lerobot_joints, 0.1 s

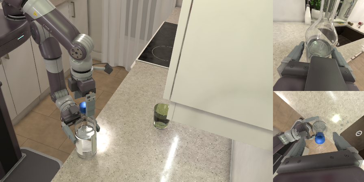R joints -8 50 8 73 0 49 134, 559 -118 272, -1 0 -100, 80 -60 -1, 94. L joints -32 82 26 64 1 -71 -1, 560 -119 117, 84 -51 -21, -52 -85 -2, 94. Torso joints 983. Camera 905 -688 857, -21 76 -62, 94 34 9
{"right_j1.pos": -8.1, "right_j2.pos": 49.6, "right_j3.pos": 8.3, "right_j4.pos": 72.9, "right_j5.pos": 0.3, "right_j6.pos": 49.4, "right_j7.pos": 134.4, "right_grip.pos": 100, "left_j1.pos": -32.0, "left_j2.pos": 82.4, "left_j3.pos": 25.9, "left_j4.pos": 64.3, "left_j5.pos": 0.7, "left_j6.pos": -70.9, "left_j7.pos": -1.1, "left_grip.pos": 100, "t1.pos": 982.5}

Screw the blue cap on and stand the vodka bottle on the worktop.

{"right_j1.pos": -8.1, "right_j2.pos": 44.4, "right_j3.pos": 8.3, "right_j4.pos": 76.6, "right_j5.pos": 0.3, "right_j6.pos": 51.1, "right_j7.pos": 134.4, "right_grip.pos": 100, "left_j1.pos": -32.1, "left_j2.pos": 78.2, "left_j3.pos": 31.0, "left_j4.pos": 70.5, "left_j5.pos": 0.7, "left_j6.pos": -78.0, "left_j7.pos": -1.0, "left_grip.pos": 100, "t1.pos": 982.5}
